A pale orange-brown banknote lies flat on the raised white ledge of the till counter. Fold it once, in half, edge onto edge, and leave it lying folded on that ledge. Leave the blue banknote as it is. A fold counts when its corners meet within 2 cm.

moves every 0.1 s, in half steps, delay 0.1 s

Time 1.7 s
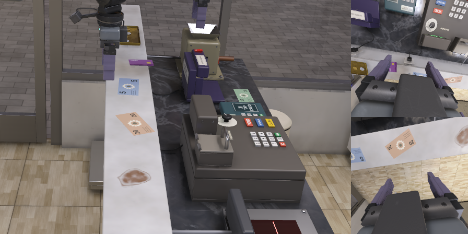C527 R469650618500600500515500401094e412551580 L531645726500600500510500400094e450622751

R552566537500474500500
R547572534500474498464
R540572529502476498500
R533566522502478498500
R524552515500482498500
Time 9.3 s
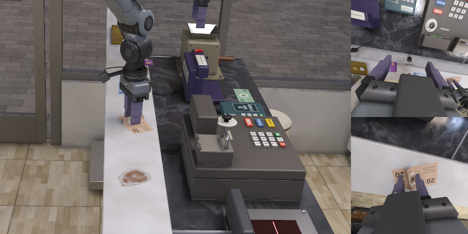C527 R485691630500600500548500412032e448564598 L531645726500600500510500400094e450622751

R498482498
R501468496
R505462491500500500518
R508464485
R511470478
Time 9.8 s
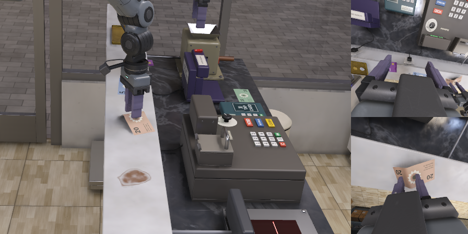C527 R485684629500600500548500412032e445561596 L531645726500600500510500400094e450622751

R513484476
R511496478
R508500487
R505500493
hold
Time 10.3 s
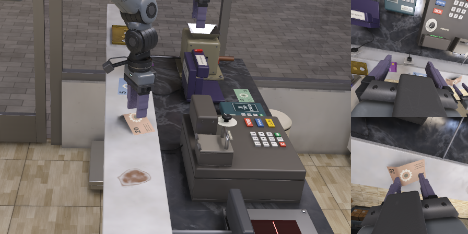C527 R488681624500600500548500412050e442559595 L531645726500600500510500400094e450622751

R502500498
hold
hold
hold
R503514495
R505530491500498500500
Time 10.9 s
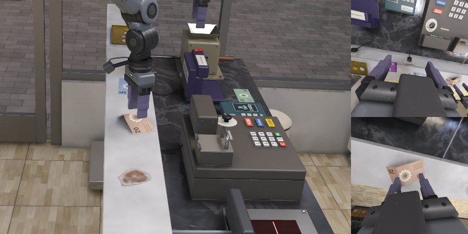C527 R489681623500600500548500412050e442559595 L531645726500600500510500400094e450622751

R501536496
R502532498
R502526500
R500522500
R500514500
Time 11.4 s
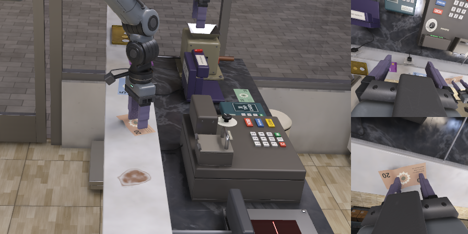C527 R489689622500600500549500413050e446564596 L531645726500600500510500400094e450622751

R500508500
R500504500
R498504500
R498504500500500500490
R498504500500500500490
R498504500500500500490
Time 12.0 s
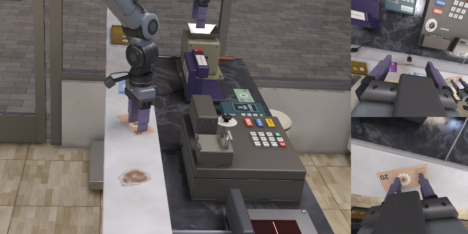C527 R489691622500600500549500413050e447565596 L531645726500600500510500400094e450622751

hold
R498504500500500500492
hold
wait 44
R498502498
R498492498
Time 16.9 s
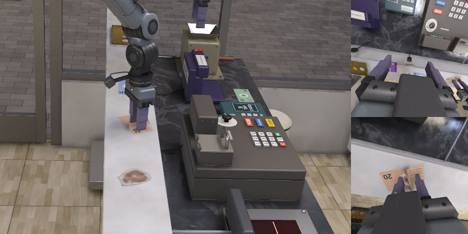C527 R489691622500600500549500413033e447565596 L531645726500600500510500400094e450622751

R498480500
R500464502
R500456502
R499456504
R497460506500500500540
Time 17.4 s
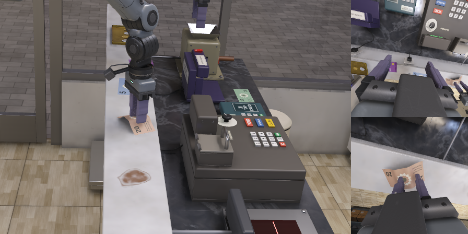C527 R489684622500600500549500413032e443561595 L531645726500600500510500400094e450622751

R495472509500500500540
R495484507500500500540
R497494505500500502540
R500498502500500500540
R500500500500500500540
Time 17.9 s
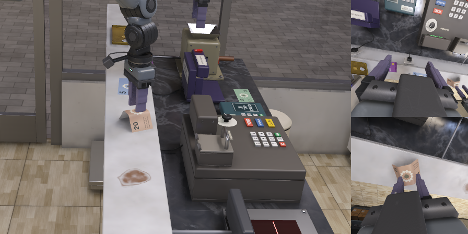C527 R488678624500600500549500413042e441558594 L531645726500600500510500400094e450622751

R500500500500500500538
hold
hold
hold
hold
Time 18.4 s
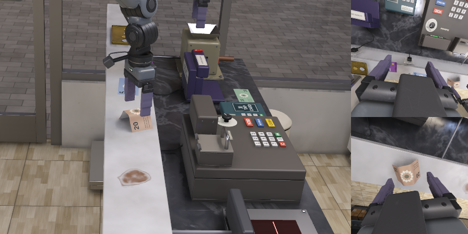C527 R488678624500600500549500413094e441558594 L531645726500600500510500400094e450622751

R497516506500496500500
R494532513500492500500
R493540511
R499538504500498500478
R500532500
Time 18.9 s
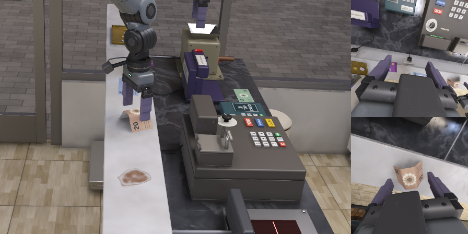C527 R487683626500600500552500414094e444560596 L531645726500600500510500400094e450622751

R500522500
R500510500
R500502500
hold
R500500500500500500460
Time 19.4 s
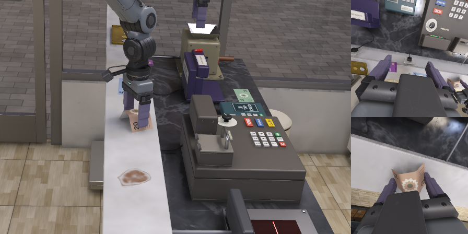C527 R487688626500600500552500415072e446563596 L531645726500600500510500400094e450622751

R500500500500500500460
R500500500500500500490
R500500500500500500490
R500500498500500500494
Re503494506
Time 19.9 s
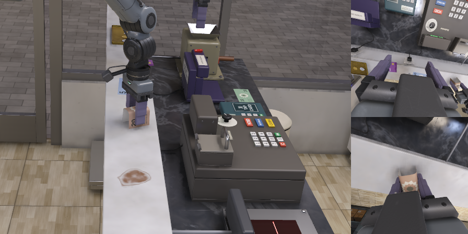C527 R487688626500600500552500415048e446563596 L531645726500600500510500400094e450622751

R500500500
hold
hold
hold
hold
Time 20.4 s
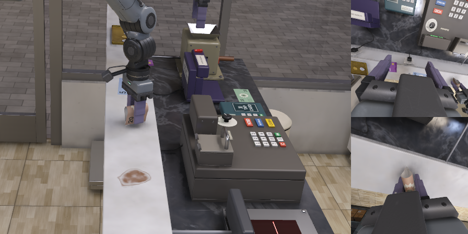C527 R487688626500600500552500415028e446562597 L531645726500600500510500400094e450622751

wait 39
R500500500500500500490
R500500500500500500490
R500500500500500500490
hold
R500500500500500500491
R500500500500500500491
R500500500500500500491
hold
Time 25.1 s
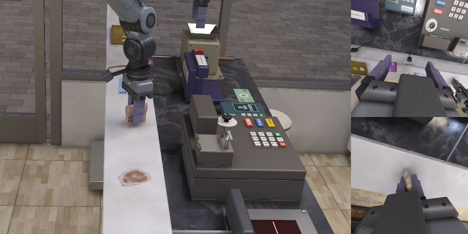C527 R487688626500600500552500415018e446562597 L531645726500600500510500400094e450622751

R500500500500500500493
hold
hold
hold
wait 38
R500498500
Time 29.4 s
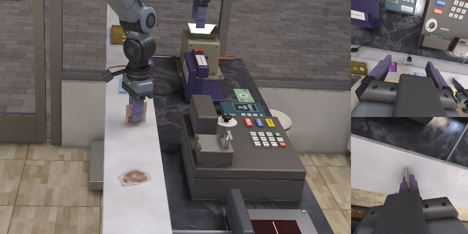C527 R487688626500600500552500415006e446562597 L531645726500600500510500400094e450622751

R500492500
R500492500
R500496500
hold
hold
R500498498509500507500
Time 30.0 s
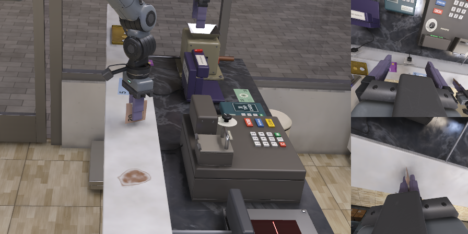C527 R487687626500600500552500415006e446562597 L531645726500600500510500400094e450622751

R501496496518500512500
R503494494524500515500
R503494494529500518500
R503496494531500520500
R503498495533500520500
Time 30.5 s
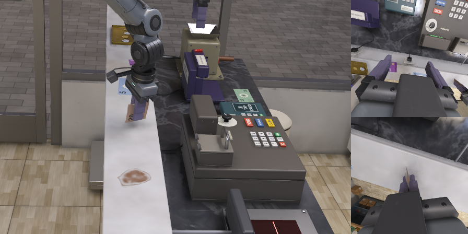C527 R488686625489598518551521416006e444564593 L531645726500600500510500400094e450622751

R501502496531500518500
R503504494529502518500
R503504495527502517500
R501504496524500513500e518518514
hold
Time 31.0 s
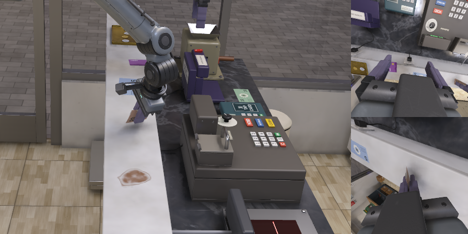C527 R489686623473586544544552426006e446573593 L531645726500600500510500400094e450622751

R500500498505500503500
hold
hold
R500500500500500498530
hold
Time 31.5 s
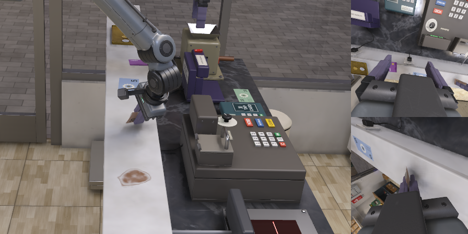C527 R489686623470582549542558430006e448574595 L531645726500600500510500400094e450622751

R500500500
hold
hold
hold
hold
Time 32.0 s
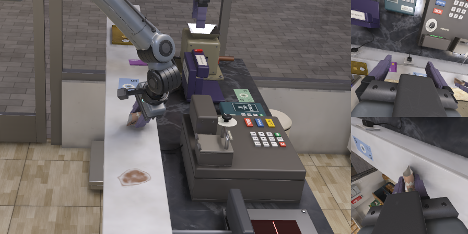C527 R489686623471582549543557430036e448573595 L531645726500600500510500400094e450622751

hold
R502500500
R505502493e510492513
R510500484
R515498474e512496514
R516496470498500500500e515494518
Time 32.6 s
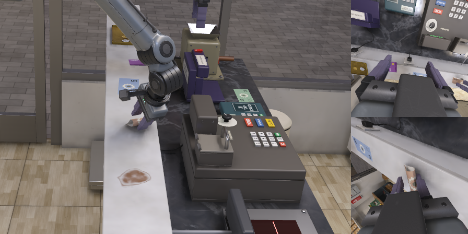C527 R490686621471582550543558430036e449572596 L531645726500600500510500400094e450622751

R518486469496500499500e510486517
R520474471493500495540e501480508
R516460472487500492540e491458505
R515446476478500487540
R514436482474500485540
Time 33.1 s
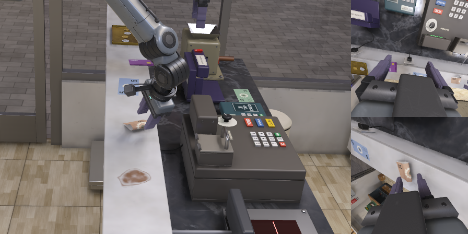C527 R495679612475587542545549426047e450567600 L531645726500600500510500400094e450622751

R508432487474500485539
R503440492478500487500e466440503
R501454496483500490500e469462494
R500474498489500493500e481480495
R502488500e491494495
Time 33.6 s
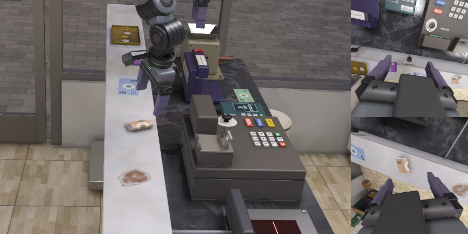C527 R497664610486596524550527418094e442549601 L531645726500600500510500400094e450622751

Re497504492
R500500500
hold
R500500500498500500500
hold
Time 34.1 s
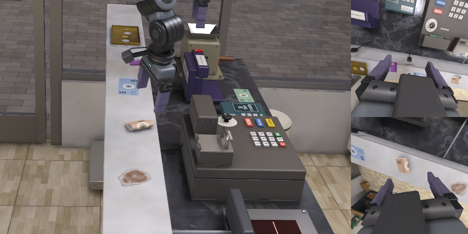C527 R497663610487597523550526417094e441548600 L531645726500600500510500400094e450622751

hold
hold
hold
hold
hold
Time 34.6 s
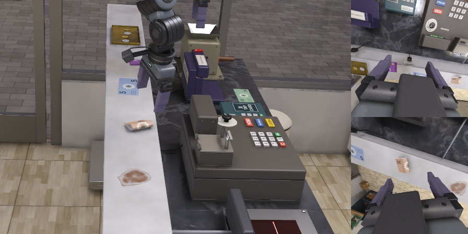C527 R497663610487597522550526417094e441548600 L531645726500600500510500400094e450622751

hold
hold
hold
hold
hold
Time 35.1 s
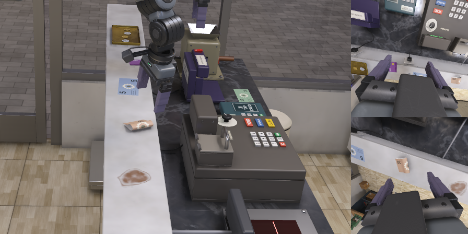C527 R497663610487597522550526417094e441548600 L531645726500600500510500400094e450622751

done
